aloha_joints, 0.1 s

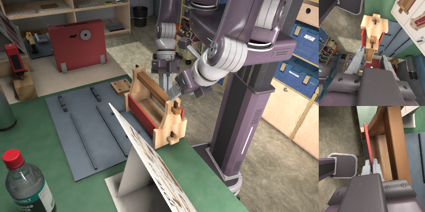R joints -41 37 31 103 -48 -22 -16, 333 134 128, 11 47 -88, 94 23 24, 10. L joints 42 16 36 100 39 54 29, 348 297 250, 13 -57 -81, 98 22 1, 56. Torso joints 872. Camera 594 810 656, -26 -73 -63, -95 30 4
[0.737, 0.287, 0.637, 1.737, 0.686, 0.944, 0.506, 0.60, -0.716, 0.654, 0.543, 1.796, -0.842, -0.391, -0.285, 0.11, 0.872]

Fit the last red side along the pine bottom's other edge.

[0.737, 0.287, 0.636, 1.736, 0.685, 0.946, 0.507, 0.60, -0.723, 0.678, 0.620, 1.730, -0.724, -0.419, -0.408, 0.10, 0.871]
